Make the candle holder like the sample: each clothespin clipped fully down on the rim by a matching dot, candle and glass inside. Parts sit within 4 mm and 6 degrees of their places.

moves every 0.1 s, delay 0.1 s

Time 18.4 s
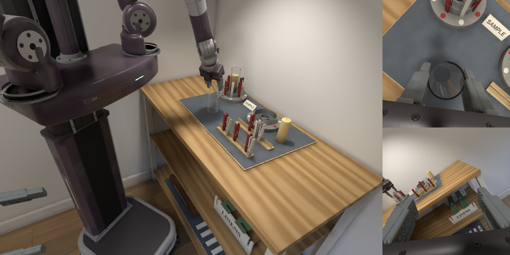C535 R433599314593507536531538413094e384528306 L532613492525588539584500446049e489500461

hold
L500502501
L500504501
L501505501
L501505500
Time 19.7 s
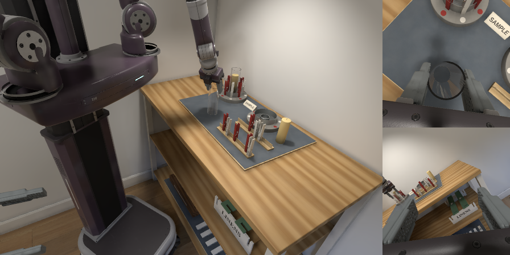C535 R433599314593507536531538413094e384528306 L532616492525588539584500446049e492502461

hold
L500500501500500500519
hold
hold
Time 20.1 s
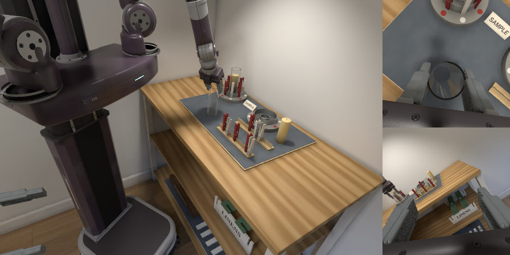C535 R433599314593507536531538413094e384528306 L532616492525588540584500446058e492502461

hold
L500498500
L500490500
L500479500
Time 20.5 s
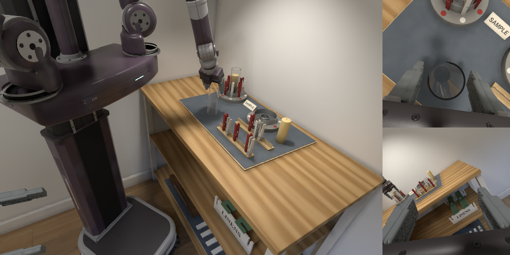C535 R433599314593507536531538413094e384528306 L532616492525588540584500446068e492501461

L501465499
L502456496500501501490
L505463481500506501500
L509478463500513500488
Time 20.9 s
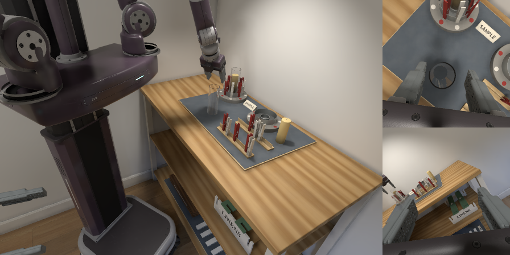C535 R433599314593507536531538413094e384528306 L533600490526588539583500445058e489489460

L512489451500517500500
L513496447500518500490
L512502445499518501500
L513504446499518501492
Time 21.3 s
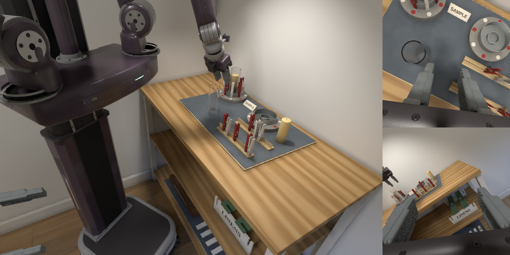C535 R433599314593507536531538413094e384528306 L539596470534588533568501426039e488483452

L512512448499518500500
L511521451499517500496
L508532462499513500500
L506539474499509500500
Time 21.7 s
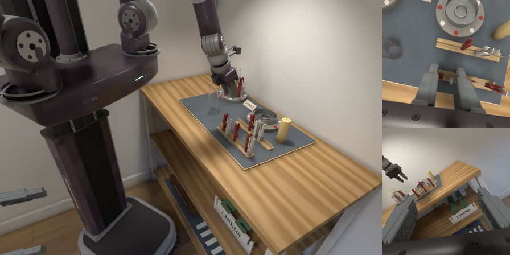C535 R433599314593507536531538413094e384528306 L545603448540588524548501412027e492488444

L503536486498506500500
L501527494
L500514499
hold
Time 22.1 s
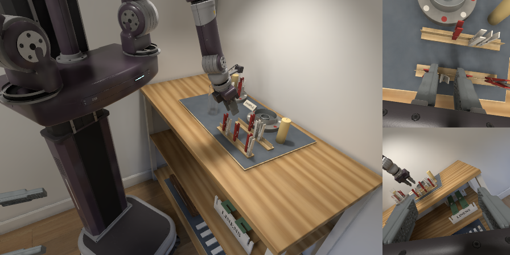C535 R433599314593507536531538413094e384528306 L546616443542589520542500409027e496501440

hold
L500500501
L500501501
L501506500500499499500
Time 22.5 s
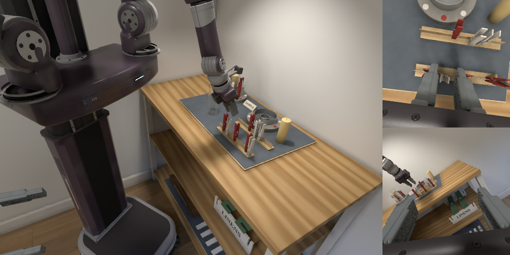C535 R433599314593507536531538413094e384528306 L546617443542589519542500409027e495502440

L501512500501499499500e506510495
L500514500e509510495
L500513500e507509497
L500512501
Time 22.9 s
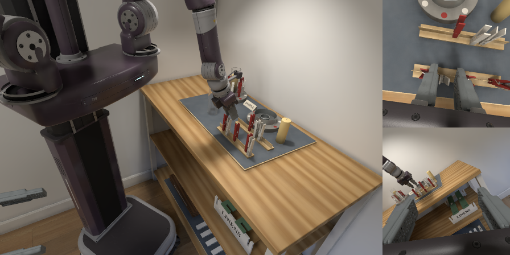C535 R433599314593507536531538413094e384528306 L546622443542588521543501410027e498505439

L500510501
L500506501
hold
hold
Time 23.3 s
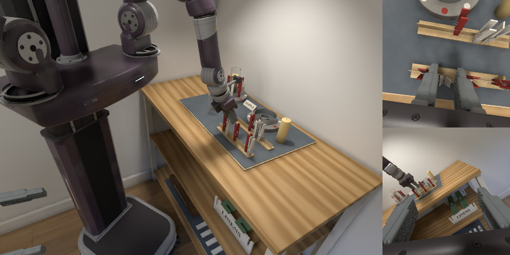C535 R433599314593507536531538413094e384528306 L546625443543588521543501410027e499509438

L500499501500500500492
hold
hold
hold
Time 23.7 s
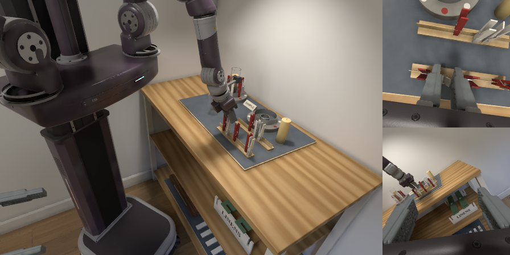C535 R433599314593507536531538413094e384528306 L546625443543588521543501410019e499509438

L500500501499500500481
hold
L500499501
L501491501
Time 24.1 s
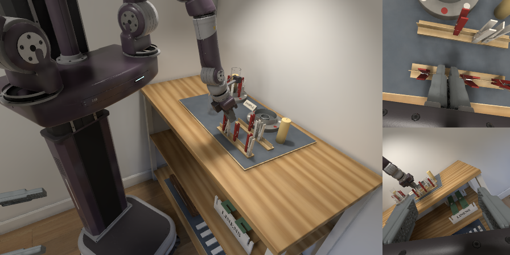C535 R433599314593507536531538413094e384528306 L546625443543588520543500410007e499509438

L501480501
L504468502500502500500
L508459504500504500500
L517459506500508500500
